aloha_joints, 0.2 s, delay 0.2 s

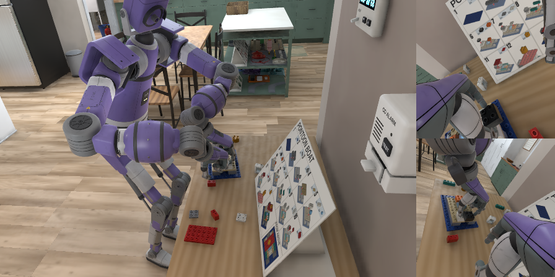R joints 79 70 -63 100 107 -60 -50, 455 -260 134, -7 3 -100, 35 94 0, 23, tips 18 26 119, 14 84 129, 6 43 74, -10 40 66. L joints 95 -2 -101 95 37 -103 124, 430 -101 71, 0 -1 -100, -91 -42 1, 26, tips 15 -18 124, 15 -75 125, 7 -43 74, -10 -40 66. Torso joints 416. Base. Camera 789 -979 761, -37 77 -52, 92 39 -7
[1.663, -0.029, -1.765, 1.658, 0.641, -1.800, 2.165, 0.27, 0.015, -0.018, 0.124, 0.015, -0.075, 0.125, 0.007, -0.043, 0.074, -0.010, -0.040, 0.066, 1.386, 1.219, -1.101, 1.746, 1.867, -1.041, -0.876, 0.24, 0.018, 0.026, 0.119, 0.014, 0.084, 0.129, 0.006, 0.043, 0.074, -0.010, 0.040, 0.066, 0.416, 0.000, 0.000, 0.000]

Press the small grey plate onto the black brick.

[1.663, -0.029, -1.765, 1.658, 0.641, -1.800, 2.165, 0.27, 0.015, -0.018, 0.124, 0.015, -0.076, 0.125, 0.007, -0.043, 0.074, -0.010, -0.040, 0.065, 1.386, 1.219, -1.101, 1.746, 1.867, -1.041, -0.876, 0.72, 0.015, -0.012, 0.124, 0.015, 0.105, 0.124, 0.006, 0.043, 0.075, -0.010, 0.040, 0.066, 0.416, 0.000, 0.000, 0.000]
